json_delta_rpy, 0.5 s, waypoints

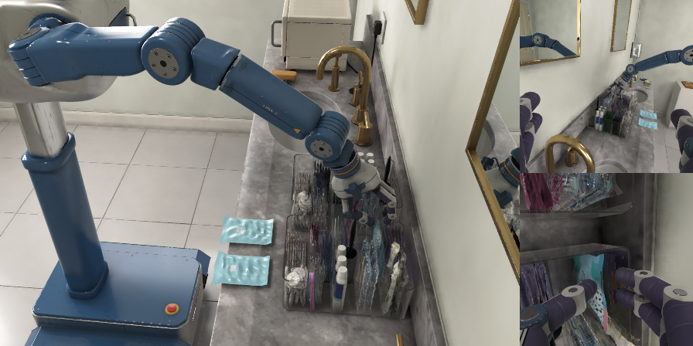R 808 -363 133, 51 2 -86, 86 -1 51, 17, tips 0 -18 146, 12 17 147, -12 17 147. L 627 342 423, 33 -94 -6, -94 -33 3, 126, tips 0 75 145, 12 -74 147, -12 -74 147. Camera 634 -1136 845, -7 78 -62, 100 9 0

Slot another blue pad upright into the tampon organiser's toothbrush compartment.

{"right": {"position": {"x": -31.6, "y": 4.8, "z": 38.2}, "rotation": {"roll": 1.0, "pitch": 0.6, "yaw": 0.6}, "thumb": {"thumb_x": 0.0, "thumb_y": 0.1, "thumb_z": 0.0}, "index": {"index_x": 0.0, "index_y": -0.7, "index_z": -0.1}, "middle": {"middle_x": 0.0, "middle_y": 0.6, "middle_z": -0.4}}, "left": {"position": {"x": 0.1, "y": 0.0, "z": -0.3}}}
